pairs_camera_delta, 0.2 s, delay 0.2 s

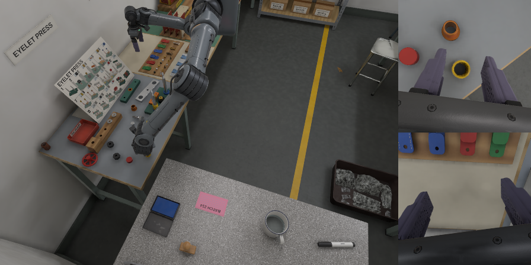R -388 -571 1594, 4 56 83, -12 82 -55, 94. L -272 66 1217, -20 5 98, 91 -36 21, 50. Base. Camera 1919, -4 -56 -83

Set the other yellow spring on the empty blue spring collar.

R: position x=+0 y=-1 z=+0 | L: position x=+1 y=+19 z=+30 rotation rx=+0.0 ry=-0.1 rz=+0.1 | base forward=+0 left=+0 turn_left=+0.0
